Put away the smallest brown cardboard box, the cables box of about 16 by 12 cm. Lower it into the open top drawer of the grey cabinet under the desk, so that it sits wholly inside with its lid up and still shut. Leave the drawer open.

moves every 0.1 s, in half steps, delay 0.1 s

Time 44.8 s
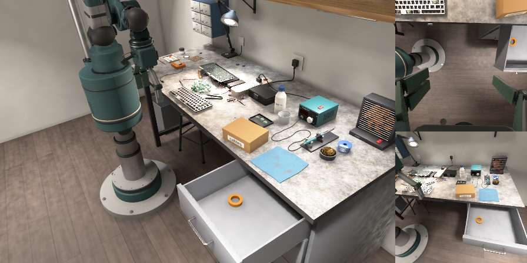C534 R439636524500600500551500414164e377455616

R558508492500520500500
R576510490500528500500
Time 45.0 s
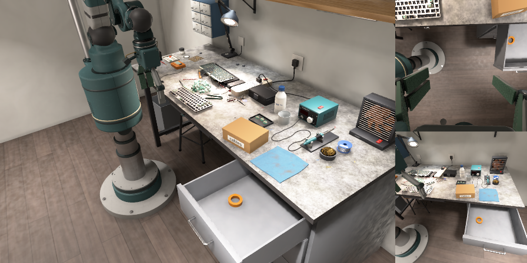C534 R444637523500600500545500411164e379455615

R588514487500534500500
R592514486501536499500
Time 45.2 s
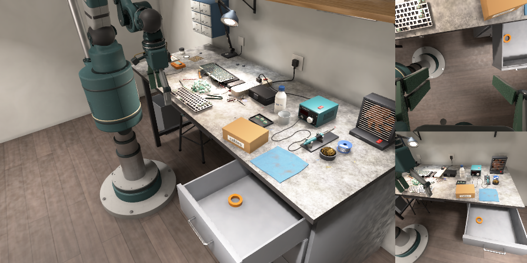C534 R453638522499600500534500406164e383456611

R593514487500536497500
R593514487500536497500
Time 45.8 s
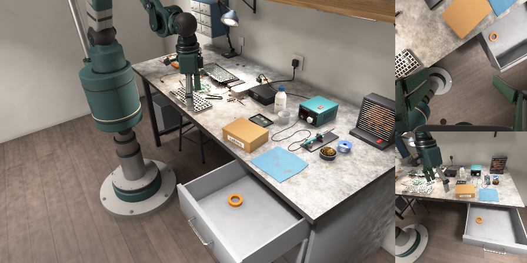C534 R485643517499600500491500400164e402463598

R595516486500536497500
R595518486499534496500
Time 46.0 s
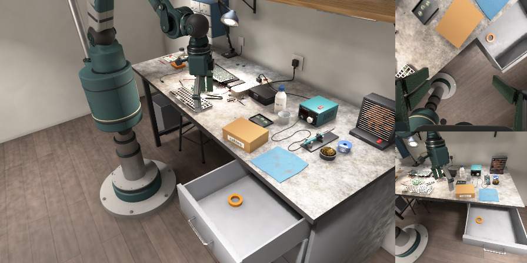C534 R495645515498600500477500403164e409466594

R592520486499534496500
R592522486501536496500
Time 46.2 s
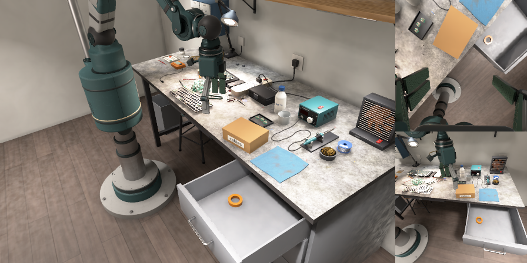C534 R505647514498600500464499407164e415470591

R592526486501536496500
R589530486499536496500
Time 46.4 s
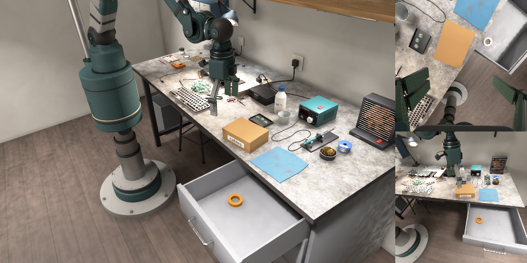C534 R516650512498600501450500413164e422474588

R582536487499534496500
R573544488499534496500
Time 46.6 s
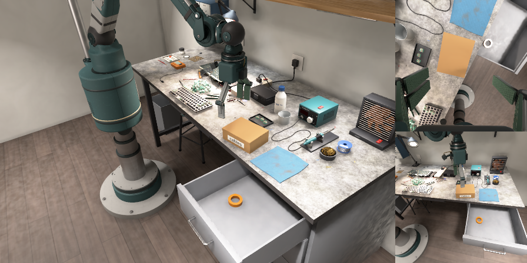C534 R525653511498600500439499421164e429479585

R555546492499528496500
R530540495500520497500
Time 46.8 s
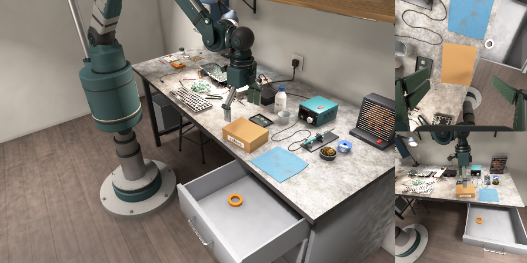C534 R533659510499600500429499430164e436484582

R510526496500512497500
hold
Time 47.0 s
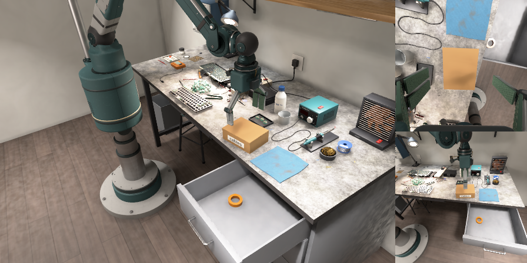C534 R535663509499600500424499435164e440487580

R500500500
hold
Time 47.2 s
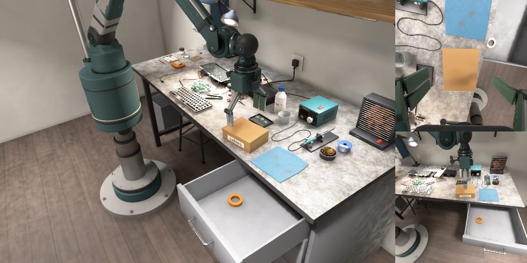C534 R536663509499600500424500435164e440488580

hold
R500512500
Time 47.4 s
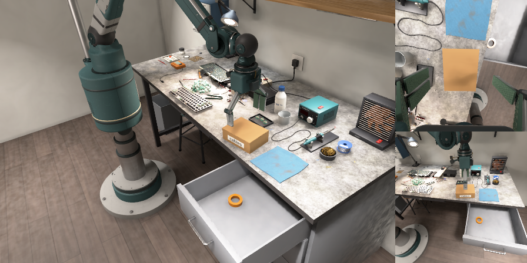C534 R536663509500600500424500435164e440488580

R501530501
R501550501
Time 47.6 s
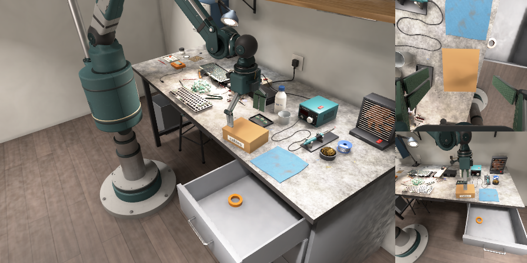C534 R536665509500600500424500435164e441488579

R500566503
R500572500
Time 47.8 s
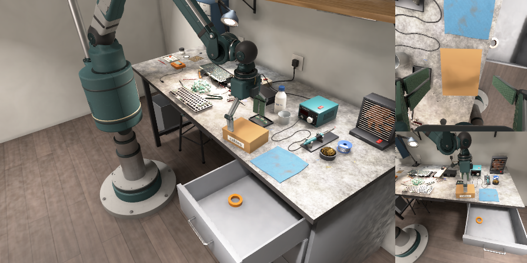C534 R536672509500600500424500435164e443491578

R500566500500500500500
R500550500
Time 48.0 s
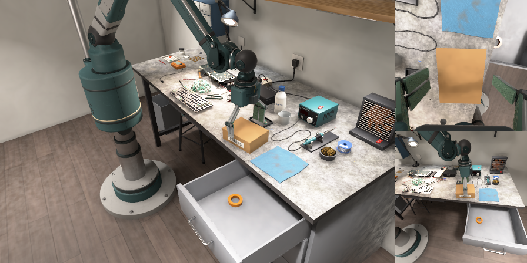C534 R536680509500600500424500435164e447495575

R500536500500500500460
R500522500500500500460
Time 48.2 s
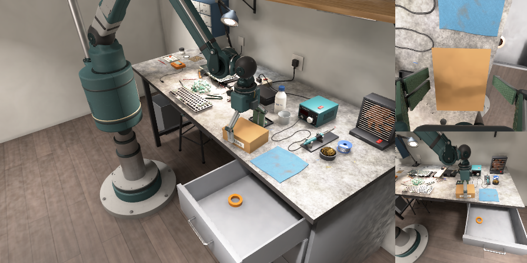C534 R536685509500600500424500435164e450499573

R500510500500500500460
hold
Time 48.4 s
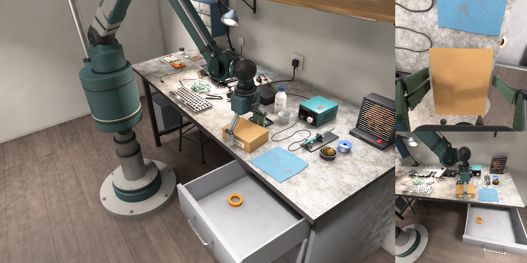C534 R536687509500600500424500435157e451500572

R500500500500500500460
hold
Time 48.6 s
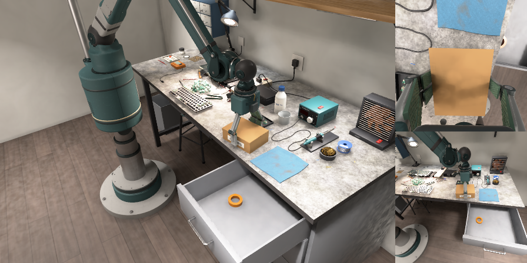C534 R536688509500600500424500435124e451501572

hold
hold
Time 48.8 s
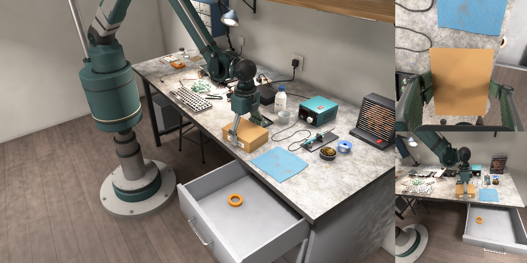C534 R536688509500600499424500435124e451501572

hold
hold
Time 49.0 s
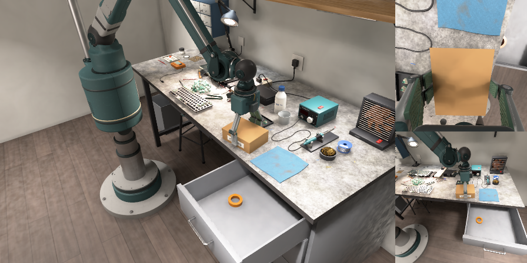C534 R536687509500600499424500435121e451501572

hold
R500486500
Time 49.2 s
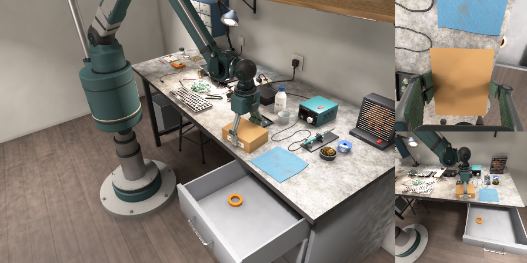C534 R536687509500600499424500435121e451501572

R500468500
R499452501
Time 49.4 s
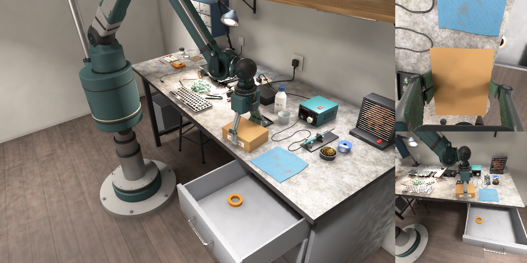C534 R536685509500600500424500435121e450500572

R500446500
R500456500
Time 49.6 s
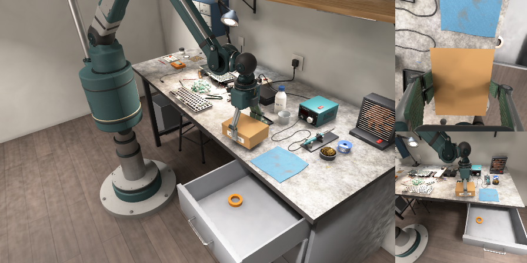C534 R536679509500600500424500435121e448497574

R500470500
R500486500
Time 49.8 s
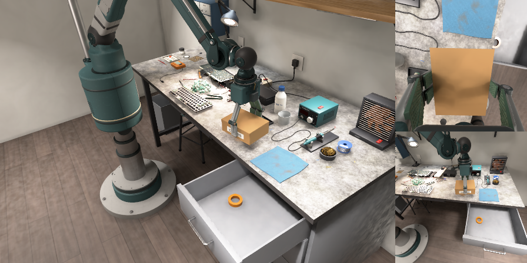C534 R536675509500600500424500435121e446494576

hold
R500500500
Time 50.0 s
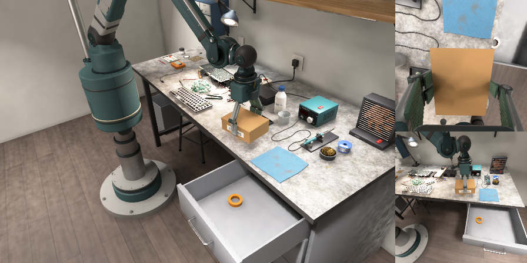C534 R536674509500600499424500435121e445493576

R500498500
R500498497
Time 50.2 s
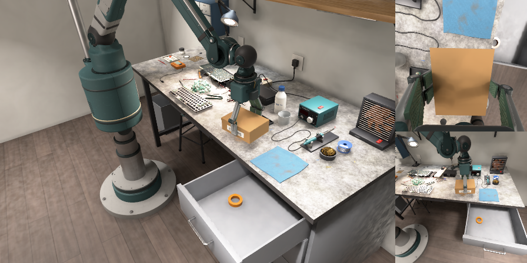C534 R536674509500600499424500435121e445493576

R498500479
R495500459
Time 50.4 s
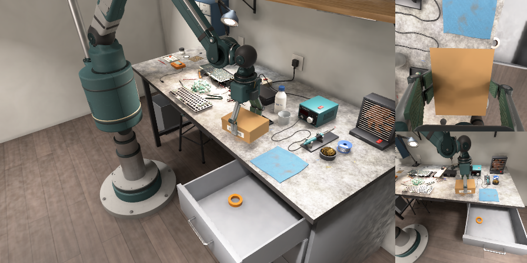C534 R536674509500600499424500435121e445493576

R492500434503502500500
R492498414500504500500
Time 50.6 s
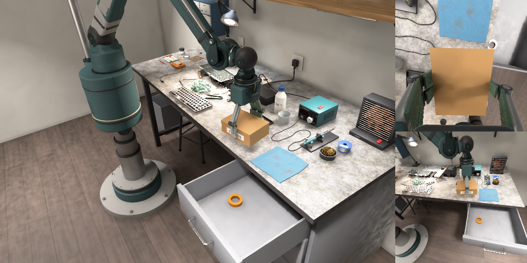C534 R535674503500600500424500435121e445494574

R491500403499506499500
R490500401499508499500
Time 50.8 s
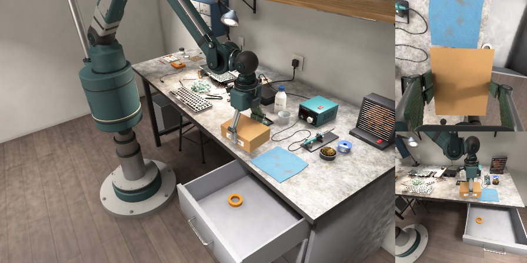C534 R534674493500600501423501436121e444497569

R489502397497508500500
R490500395497506500500
